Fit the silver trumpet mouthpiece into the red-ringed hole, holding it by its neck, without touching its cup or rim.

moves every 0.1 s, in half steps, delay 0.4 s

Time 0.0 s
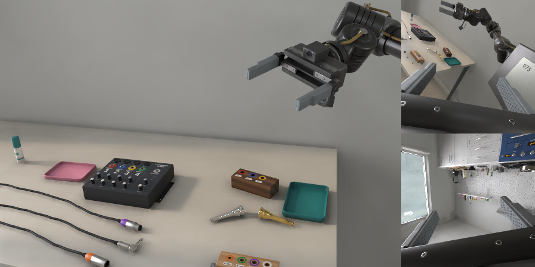C523 R527550410419517445558526423110e600540510 L618564318469510595592476532110e691593238

hold
R498510509501502496500
R491526524502504488495
R486550543502506481500
R482574557503508474485
R482592567505512471500
R483598569505512471479
R485602567504512473500
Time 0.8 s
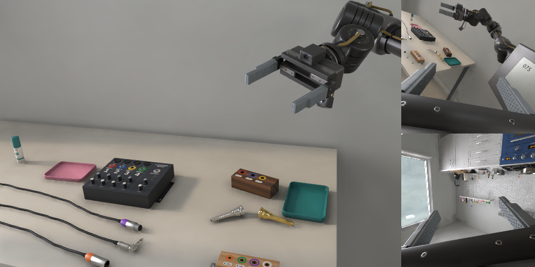C523 R526555414419523447558522422105e603539511 L618564317469510595592476532110e691593238

R484604564504512473476
R485608563506514474500
R487610561506514474482
R486610558506514474500
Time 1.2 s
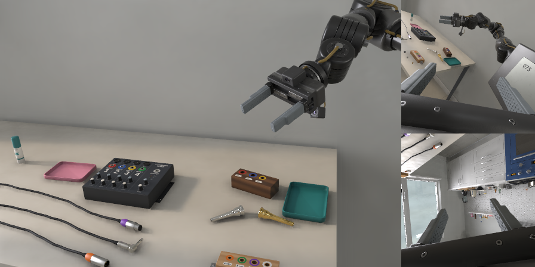C523 R522574427421540453555513418070e609537513 L618564318469510595592476532110e691593238

R486608556506514474497
R486610553506516474500
R486610550506518474500
R485612544507520472500
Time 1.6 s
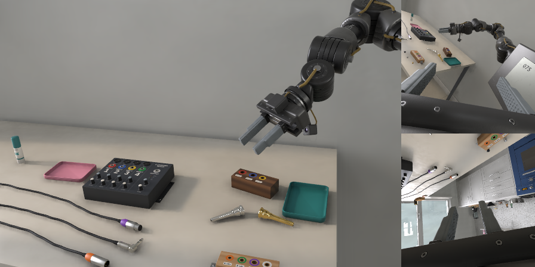C523 R520595439426555462549506413038e609538513 L618564318469510595592476532110e691593238

R481610539508520471500
R483594527508518473500
R483570515506516479500
R489540507506510487500
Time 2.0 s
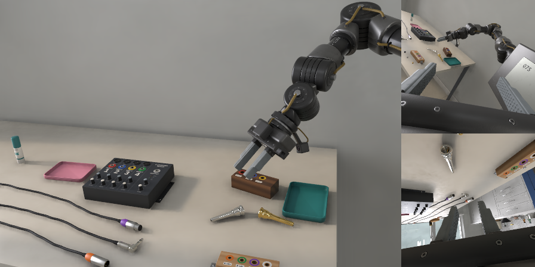C523 R517617449433569472540501408036e601542511 L618564318469510595592476532110e691593238

R496516502
hold
hold
hold
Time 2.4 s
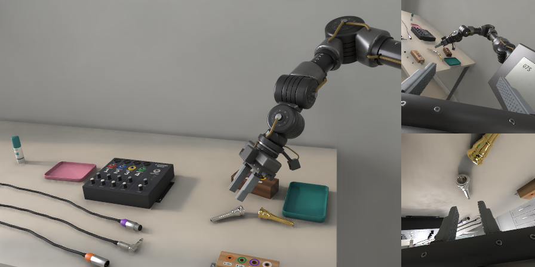C523 R513632453442580482530500405036e592550507 L617564318469510595592476532110e691593238

R491520495
R482538491
R476548488
R472544490
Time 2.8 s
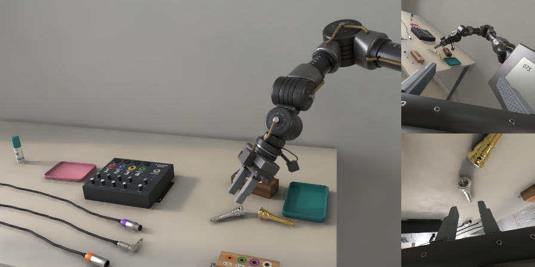C523 R513633453443580483530500404036e592551507 L618564318469510595592476532110e691593238

R475536493
R482526493
R491514495
hold
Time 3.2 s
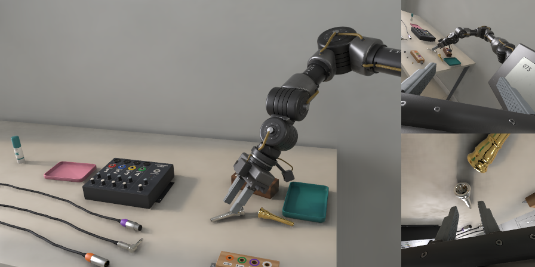C523 R509641451443580482530500405036e587557504 L618564318469510595592476532110e691593238

hold
R500498500499500502464
hold
R500500500
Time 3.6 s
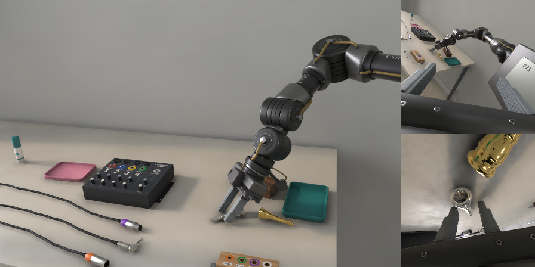C523 R506644450443580483530500405036e585560503 L618564318469510595592476532110e691593238

hold
hold
hold
hold
hold
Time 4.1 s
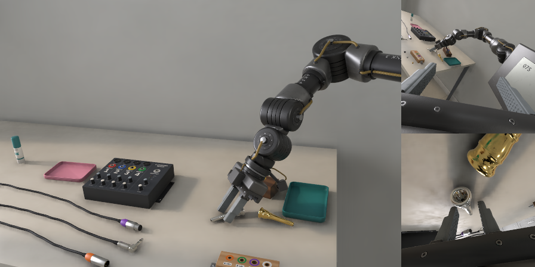C523 R506644450442580482530500405036e585560503 L618564318469510595592476532110e691593238

hold
hold
R502486501506496499500
R502474504512492502500
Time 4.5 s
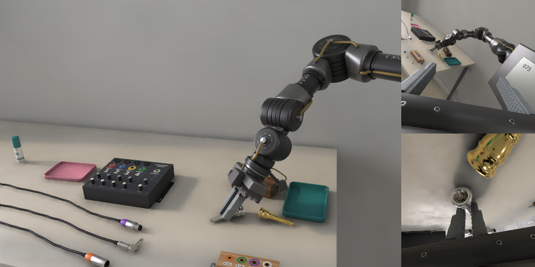C523 R506644450442580482530500405012e585560503 L618564318469510595592476532110e691593238

R502466510522486502500
R504468514529482503500
R505468517533480504500
R506472518534478502500
R507474521534478502500
R507474523536478500500
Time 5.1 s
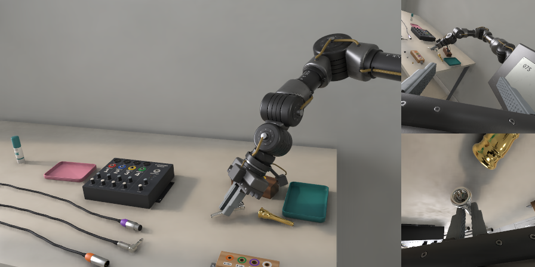C523 R507639452443581488538513408012e586559503 L618564318469510595592476532110e691593238

R510476526534478499500
R511476527535478498500
R512478530535478498500
R511478532535478495500
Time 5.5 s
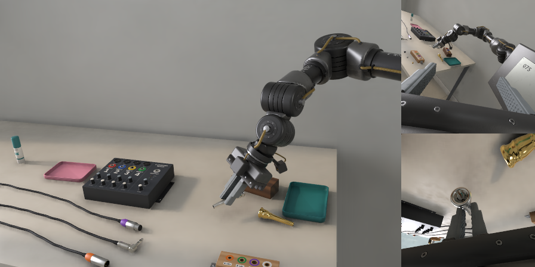C523 R508634455443582497549531419012e586558503 L618564318469510595592476532110e691593238

R511480532533478494500
R512482533533478494500
R514482534533478494500
R514484534535478492500
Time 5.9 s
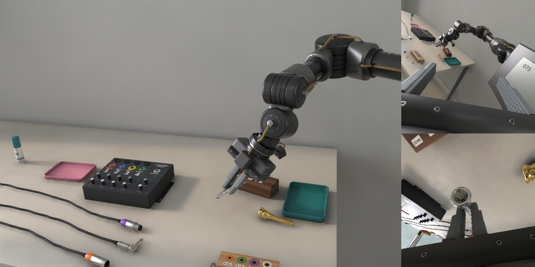C523 R510630461444582508561548437012e585558503 L618564318469510595592476532110e691593238

R514486534535478492500
R514488534533478491500
R512490530528482491500
R510492523522486492500
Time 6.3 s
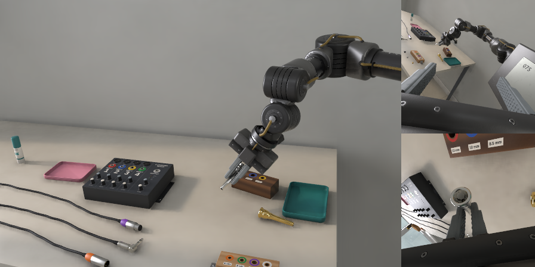C523 R513626468446582518572556459012e585558503 L618564318469510595592476532110e691593238

R508494519518488494500
R508494519519488492500e497484497 Le500500500
R510494523520486491500e497472495
R513496526526484487500e493468492
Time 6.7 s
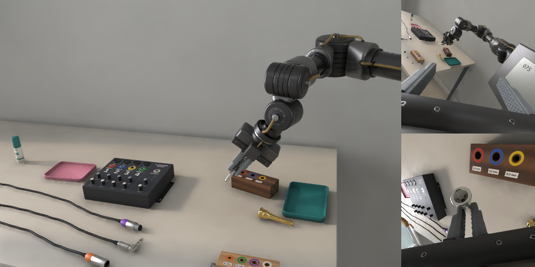C523 R515624474448580528580558484012e585558503 L618564318469510595592476532110e691593238

R511494527528482487500e493464489
R513494528528480487500e493468489
R513498528531478484500e493470489
R512494530531480484500e490458484
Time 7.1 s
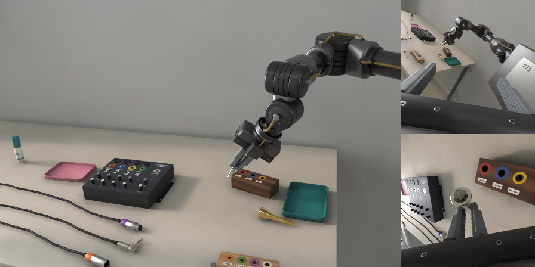C523 R517623478450580534584554497012e585554502 L618564318469510595592476532110e691593238

R513502528531482481500e481448472
R511502524531480481500e477436461
R511502522530480478500e474434453
R509504520530480478500e468434441
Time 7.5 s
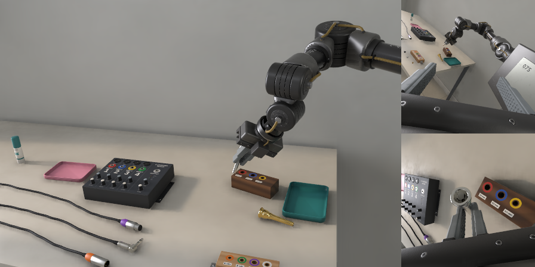C523 R519622484453576544588542522012e583547499 L618564318469510595592476532110e691593238

R509504518529482477500e464440433
R509508515528482479500e464456433
R506510512523484480500e470480451
R504512508519488482500e475498464
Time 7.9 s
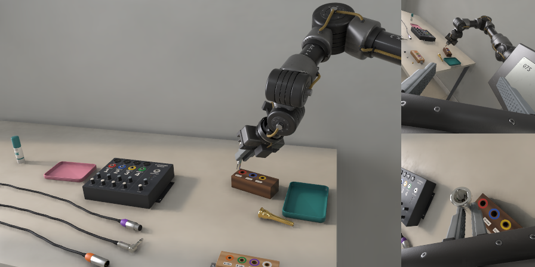C523 R521623489456573552589526539012e577534490 L618564318469510595592476532110e691593238

R502510504512494489500e482504478
hold
hold
hold
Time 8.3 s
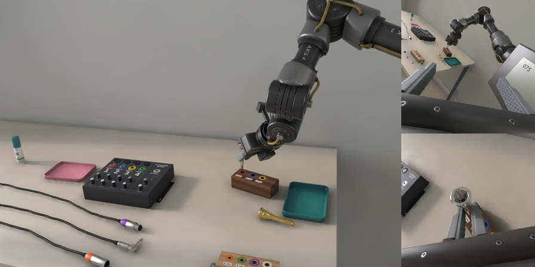C523 R522625491460569560585505552012e571529480 L618564317469510595592476532110e691593238

hold
R500502503
R499508504
R500510503
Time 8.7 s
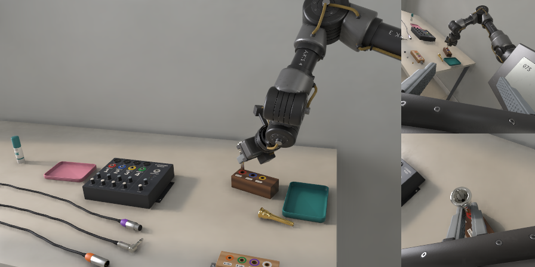C523 R523626492461568562585500553012e570530478 L618564318469510595592476532110e691593238

R500508500
R501506498
R500506500
R500508500
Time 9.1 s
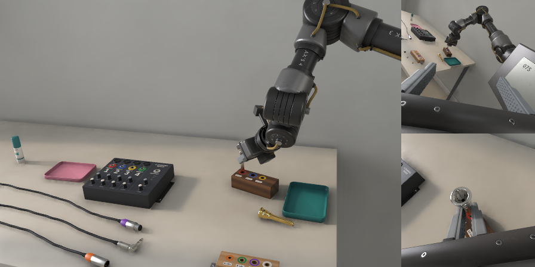C523 R522627492461568562585500553012e569531478 L618564318469510595592476532110e691593238

R500508500
hold
hold
hold
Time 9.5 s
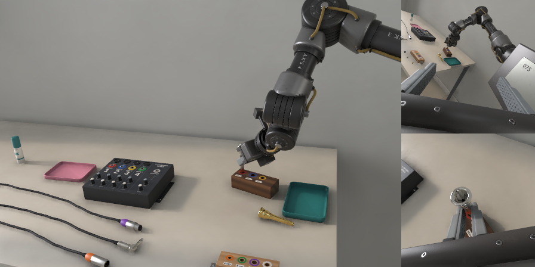C523 R522629492461568562585500553012e569532478 L618564318469510595592476532110e691593238

hold
hold
R500508500
R500516500
R500522500
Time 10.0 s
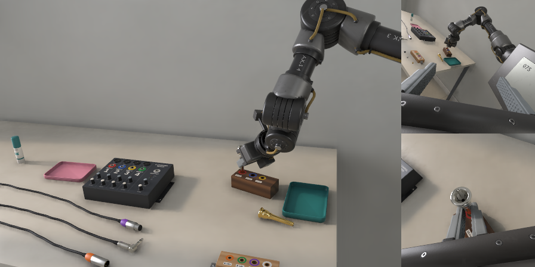C523 R522629492461568562585500553012e569532478 L618564318469510595592476532110e691593238

R500520500
R501516498
R501510498
hold
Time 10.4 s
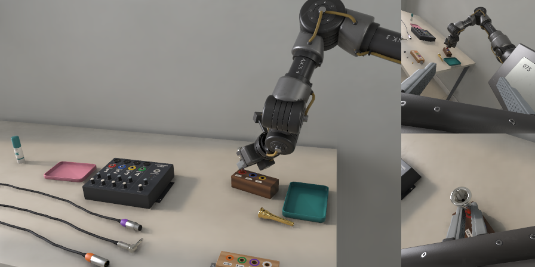C523 R522632492461568562585500553012e568534477 L618564318469510595592476532110e691593238

hold
R502500501
hold
hold
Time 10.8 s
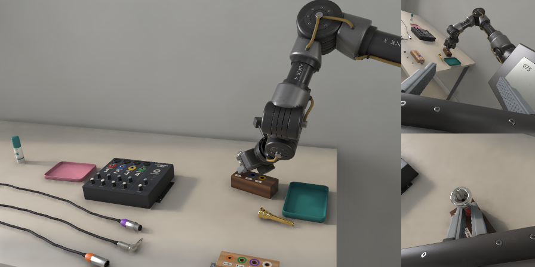C523 R522635492461568562585500553012e567536477 L618564318469510595592476532110e691593238

R500500500500500500524
hold
hold
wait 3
R506492492
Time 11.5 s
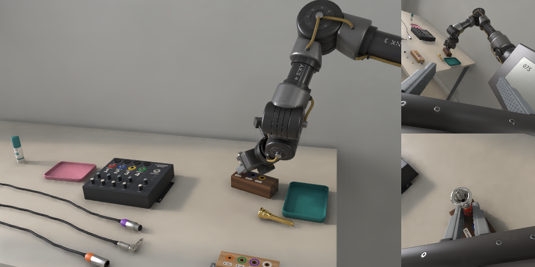C523 R522635492461568562585500553031e567536477 L618564318469510595592476532110e691593238

R515478478
R525464459e493458461
R536452442e487438430
R543452434e484428405
R540460437e486442409
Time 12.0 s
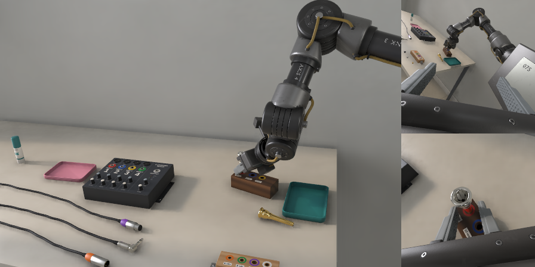C523 R523634491461568562585500553036e567534476 L618564318469510595592476532110e691593238

R531476455e492466437
R515490478
hold
hold
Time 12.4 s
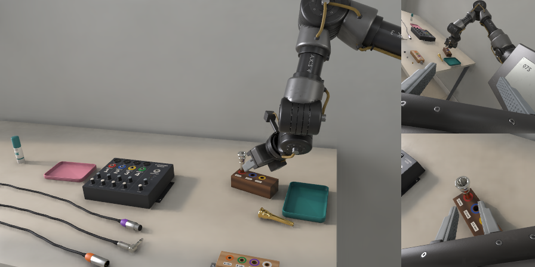C523 R530625480460568562584500554036e564522460 L618564317469510595592476532110e691593238

R500500500
hold
hold
hold
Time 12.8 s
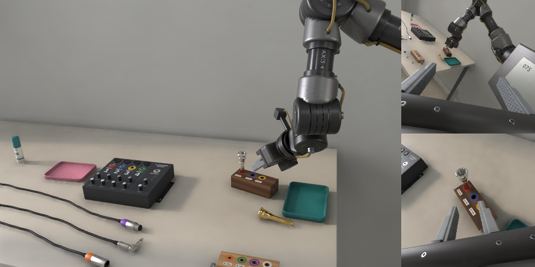C523 R533623476461568562585500553036e563520457 L618564318469510595592476532110e691593238

R500500500
hold
R501498498
hold
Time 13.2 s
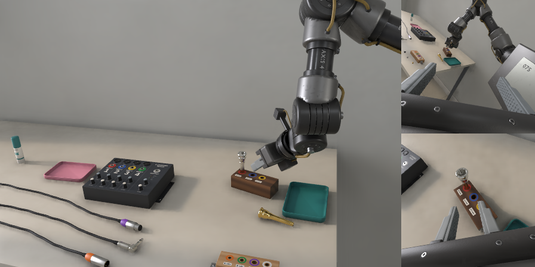C523 R533623476461568562585500553036e563520457 L618564318469510595592476532110e691593238

hold
hold
hold
hold
hold
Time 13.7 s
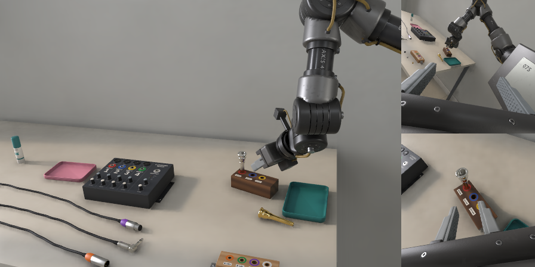C523 R533623476461568562585500553036e563520457 L618564318469510595592476532110e691593238

hold
hold
hold
hold
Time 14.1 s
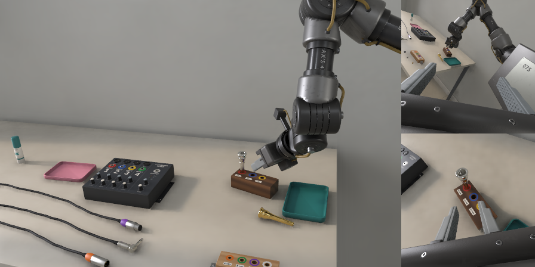C523 R533623476461568562585500553036e563520457 L618564318469510595592476532110e691593238

hold
hold
hold
hold
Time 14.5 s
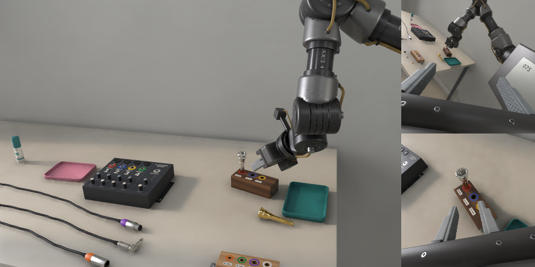C523 R533623476461568562585500553036e563520457 L618564318469510595592476532110e691593238

done
